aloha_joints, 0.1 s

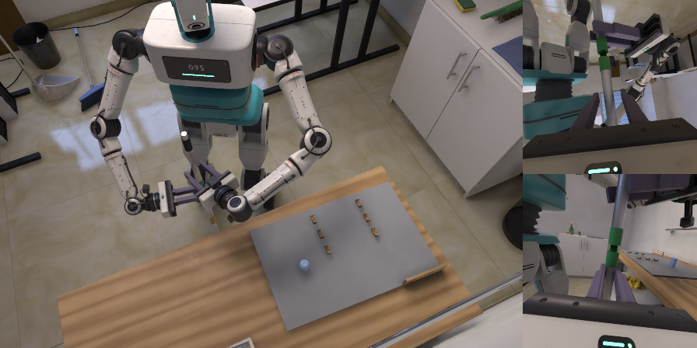R joints 36 25 -68 57 -34 79 -119, 362 8 50, -35 94 -1, 94 35 -1, 21. L joints 68 30 -82 77 143 -83 -95, 365 -3 201, -63 -70 -34, 74 -67 0, 51. Torso joints 373. Base. Camera 985 326 1309, -49 -8 -87, -12 99 -3
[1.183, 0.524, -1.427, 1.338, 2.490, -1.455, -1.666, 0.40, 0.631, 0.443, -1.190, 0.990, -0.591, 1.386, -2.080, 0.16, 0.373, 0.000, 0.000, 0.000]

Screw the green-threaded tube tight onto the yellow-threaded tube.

[1.185, 0.527, -1.429, 1.342, 2.486, -1.454, -1.663, 0.42, 0.632, 0.443, -1.188, 0.992, -0.587, 1.388, -2.081, 0.00, 0.373, 0.000, 0.000, 0.000]
